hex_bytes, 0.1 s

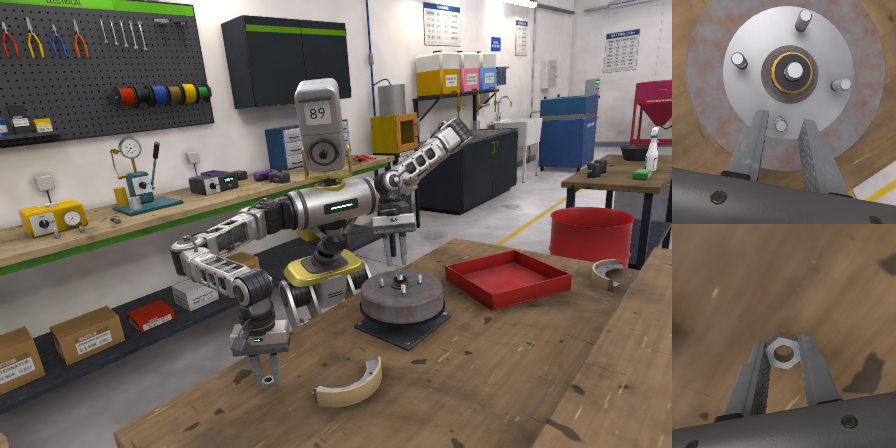R -196 531 715, 0 100 0, -100 0 -1, 25. L 119 412 994, 0 94 -35, -100 0 0, 27. Base. Camera 567, -3 28 96, 99 10 0

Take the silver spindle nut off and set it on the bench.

80780E846800800800FFB800800800800800800C05800800800
